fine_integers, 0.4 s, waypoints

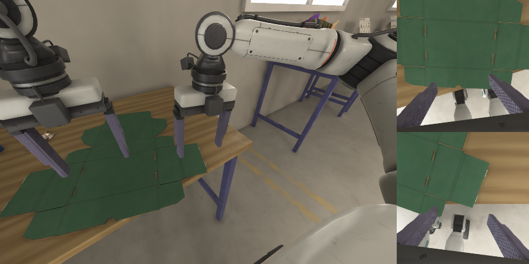R 404 -182 118, 0 9 -100, -5 -99 -9, 105. L 444 57 153, 0 -1 -100, -4 -100 1, 109. Base. Camera 146 -40 409, 69 -36 -63, -47 -88 0
40402,-18233,11844,-30524,742,25,10459,44418,5664,15282,31262,-594,4,10891,0,0,0

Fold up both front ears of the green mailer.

38876,-9897,6332,-30386,2740,-125,7959,45325,15895,10136,30816,-2126,-128,7989,3,6,2
